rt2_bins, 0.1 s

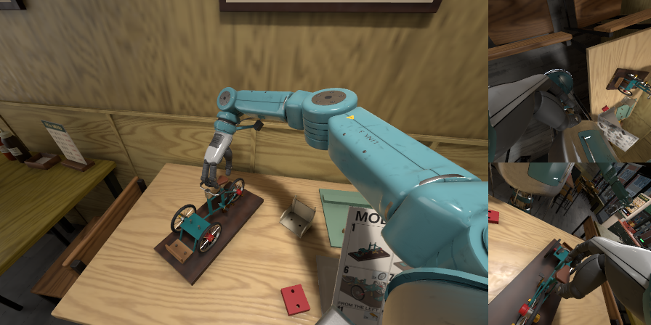R 550 -257 176, -7 -2 -100, -32 95 0, 49, tips 15 15 124, 24 78 125, 6 79 125. L 418 365 247, -30 -95 0, 0 0 100, 9, tips 15 -30 124, 15 -64 126, 6 -43 74. Base. Head -36 39. Camera 147 -50 592, 63 -46 -62, -59 -81 0

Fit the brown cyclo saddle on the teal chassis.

0 128 128 130 129 124 128 124 128 128 128 128 128 128 128 128 128 128 128 128 128 128 128 232 128 128 128 128 128 128 128 128 128 128 128 128 128 128
